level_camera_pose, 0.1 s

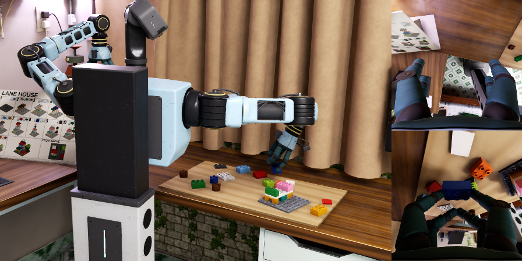R 296 619 1781, -46 89 -1, 2 0 -100, 41, tips 19 -28 130, 19 29 131, -19 6 125, -19 -5 125. L -369 347 1969, 0 100 0, 94 0 -33, 112, tips 19 66 131, 19 -66 131, -19 -66 131, -19 66 131. Base. Camera 1453, 0 27 96, 100 -1 0
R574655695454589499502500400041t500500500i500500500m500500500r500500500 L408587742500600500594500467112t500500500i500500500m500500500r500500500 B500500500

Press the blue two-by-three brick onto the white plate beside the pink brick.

R573648676456588484533499406026t500527491i500461483m500488493r500512493
